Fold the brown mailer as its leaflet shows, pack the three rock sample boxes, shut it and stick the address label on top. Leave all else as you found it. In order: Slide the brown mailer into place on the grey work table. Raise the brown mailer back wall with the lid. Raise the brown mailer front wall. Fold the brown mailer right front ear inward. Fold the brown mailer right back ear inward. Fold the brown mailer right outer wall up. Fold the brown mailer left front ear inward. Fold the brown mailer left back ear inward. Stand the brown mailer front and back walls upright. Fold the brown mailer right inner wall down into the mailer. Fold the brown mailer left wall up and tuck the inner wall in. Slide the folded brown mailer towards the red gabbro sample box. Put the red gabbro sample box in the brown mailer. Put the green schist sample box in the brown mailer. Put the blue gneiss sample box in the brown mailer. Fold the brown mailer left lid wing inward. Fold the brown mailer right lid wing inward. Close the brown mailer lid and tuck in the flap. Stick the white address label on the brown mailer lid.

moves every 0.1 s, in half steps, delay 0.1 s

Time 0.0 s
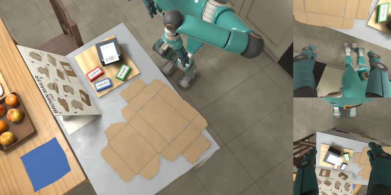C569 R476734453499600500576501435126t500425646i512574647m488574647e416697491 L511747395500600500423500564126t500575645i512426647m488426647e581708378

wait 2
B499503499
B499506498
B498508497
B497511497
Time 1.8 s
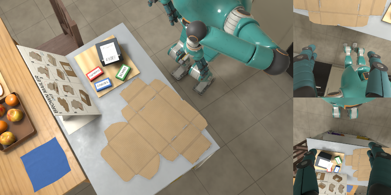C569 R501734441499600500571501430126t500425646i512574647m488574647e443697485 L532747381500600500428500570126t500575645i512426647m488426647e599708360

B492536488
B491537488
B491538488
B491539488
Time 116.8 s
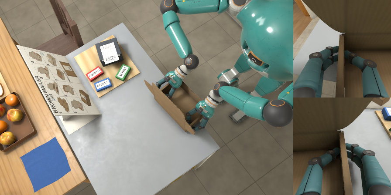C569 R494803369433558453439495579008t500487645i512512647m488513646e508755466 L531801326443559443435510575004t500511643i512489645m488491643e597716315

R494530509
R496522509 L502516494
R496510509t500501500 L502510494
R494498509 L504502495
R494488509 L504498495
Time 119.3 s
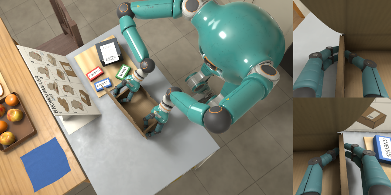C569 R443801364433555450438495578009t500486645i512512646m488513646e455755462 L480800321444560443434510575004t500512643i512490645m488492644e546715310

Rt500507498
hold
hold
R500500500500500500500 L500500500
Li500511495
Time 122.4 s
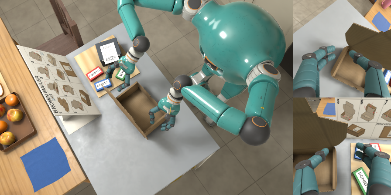C569 R442771374441567456438496578068t500457646i512542647m488542647e458736472 L494768321458580457410471533034t500526645i512475646m488475646e572705298

R485492516506500490500 L524484488539466509500
R483492515506502490500e505484509 L525482486539466509500
R483490515508502490500 L525482486539466509500
R485490516508500490500 L524484488539464511500e551504486
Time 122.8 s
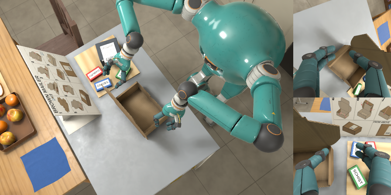C569 R439770378446574460438497578068t500457646i512542647m488542647e459733475 L500764318461588472409459498034t500526645i512475646m488475646e582708293

R485492516506500490500 L526486489537464510500
R485490516506500490500 L526484489538466509500
R483490515508502490500 L527484487539466509500
R483492517508502490500 L525484486539466511500
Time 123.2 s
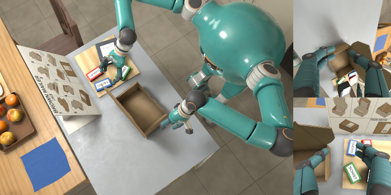C569 R436768381451580464438497578068t500457646i512542647m488542647e459731476 L505761316460591487418458462034t500526645i512475646m488475646e593710290

R482496519508500486500 L524486488535470510500
R474504526511500483500 L521488491531474508500
R464514535515502478500 L516490493524478505500
R454524544520502471500 L511494494516486502500
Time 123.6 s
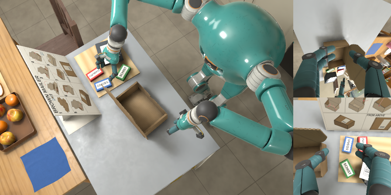C569 R431768387461587471438498579068t500457646i512542647m488542647e460730477 L510758314454589500432466435034t500526645i512475646m488475646e605714287

R442536554527502465500 L506496496510492502500
R435544560529502460500
R434546562530504458500
R441542556527502464500 L500502500500500500500
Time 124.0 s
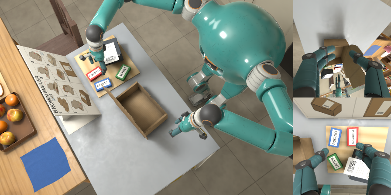C569 R419776399487599490439500580068t500457646i512542647m488542647e458732473 L512757314453588503436469430034t500526645i512475646m488475646e609715287

R465526533517502479500
hold
hold
hold
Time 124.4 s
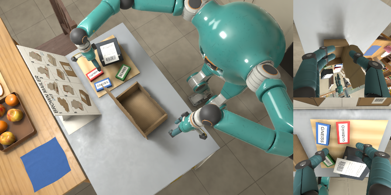C569 R413781406501600500440500580068t500457646i512542647m488542647e457735465 L512757314453588504436469429034t500526645i512475646m488475646e609715287

hold
hold
R497498501
hold
hold
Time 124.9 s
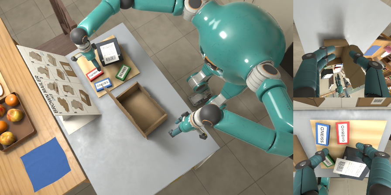C569 R413780406500600500441500580068t500457646i512542647m488542647e457735465 L512757314453588503436469430034t500526645i512475646m488475646e609715287

R498506499
R494534498
R490564498t500504500i500496500m500496500
R489574500t500503500i500498500m500498500
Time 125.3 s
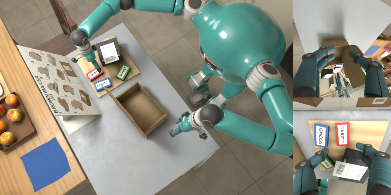C569 R412785406500600500441500580068t500457646i512542647m488542647e457736465 L512757314453588503436469430034t500526645i512475646m488475646e609715287

R491568501t500507500i500495500m500495500
R494558500t500501500i500499500m500499500
R496546500t500505499i500495499m500495499e498512499
R497526501t500499500i500499500m500499500
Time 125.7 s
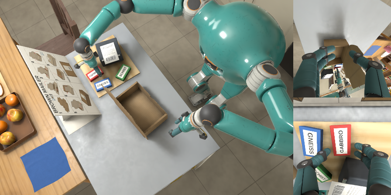C569 R410800406500600501440500580060t500462646i512538647m488539647e456743464 L512757314453588503436469430034t500526645i512475646m488475646e609715287

R500508500
hold
R500500500t500505500i500496500m500496500
Rt500512500i500488500m500488500
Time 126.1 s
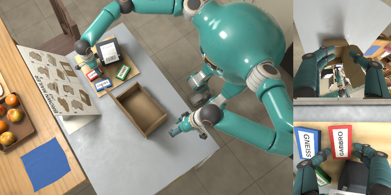C569 R410802406500600500440500580059t500461646i512537647m488538647e456743465 L512757314453588503436469430034t500526645i512475646m488475646e609715287

Rt500504500i500497500m500497500
Rt500506498i500496499m500496499
Rt500509497i500494498m500494498
hold
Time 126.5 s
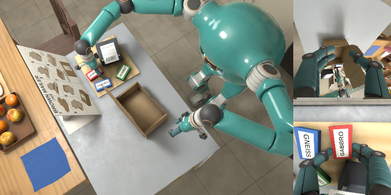C569 R410802406500600500440500580047t500468645i512532646m488532646e456743465 L512757314453588503436469430034t500526645i512475646m488475646e609715287

R500494500t500510498i500491499m500491499
R500466500t500510498
R500436500
R500422500
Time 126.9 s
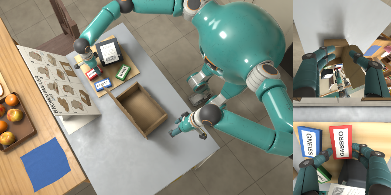C569 R410797406500600500440500580045t500469645i512531647m488531646e456742464 L511757314453588503436469430034t500526645i512475646m488475646e609715287

R500422500
R500424500
R501430498
R501456498
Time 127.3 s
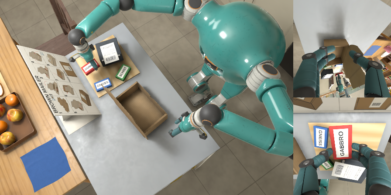C569 R410780406500600500441500580045t500469645i512531647m488531646e457735463 L512757314453588503436469430034t500526645i512475646m488475646e609715287

hold
R500500500
hold
hold
hold
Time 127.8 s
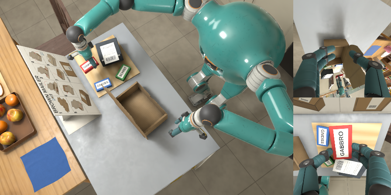C569 R410777406500600500441500580045t500469645i512531647m488531646e457733462 L512757314453588503436469430034t500526645i512475646m488475646e609715287

R543498478500498500500
R584498456
R601496448500498500500
R601498448500498500500
